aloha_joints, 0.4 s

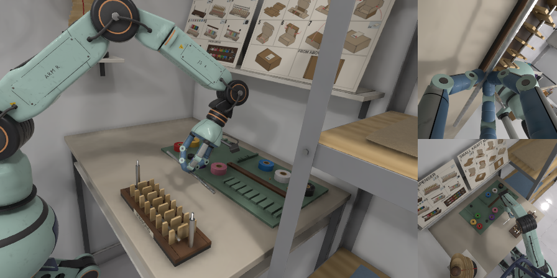R joints 21 30 84 -8 88 161, 361 -202 97, -57 0 -82, -82 0 57, 2, tips 0 -13 146, 6 4 143, -4 4 145. Torso joints 163. Base. Camera -11 -727 450, 60 71 -37, 78 -62 8
[0.373, 0.524, 1.469, -0.148, 1.533, 2.806, 0.01, 0.000, -0.013, 0.146, 0.006, 0.004, 0.143, -0.004, 0.004, 0.145, 0.163, 0.000, 0.000, 0.000]

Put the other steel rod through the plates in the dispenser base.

[0.474, 0.546, 1.595, -0.272, 1.574, 2.758, 0.10, 0.000, 0.007, 0.133, -0.015, -0.009, 0.127, 0.019, -0.011, 0.125, 0.163, 0.000, 0.000, 0.000]
